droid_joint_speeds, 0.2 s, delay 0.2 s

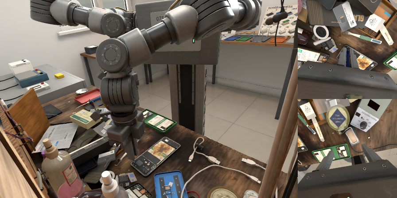R joints 108 19 -108 135 -70 4 48, 370 -140 92, 0 0 -100, -41 -91 0, 88. L joints 100 -12 -120 59 -67 24 -111, 588 -19 43, 1 0 -100, -100 8 -1, 8. Torso joints 623. Base. Camera 912 215 425, -80 -39 -47, -38 92 -11

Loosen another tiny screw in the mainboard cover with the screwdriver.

[0.05, 0.01, 0.03, 0.01, 0.00, 0.06, 0.01, 0.20, 0.04, 0.00, 0.00, 0.02, -0.01, 0.03, 1.99, 1.00, -0.020, 0.000, 0.000, 0.00]
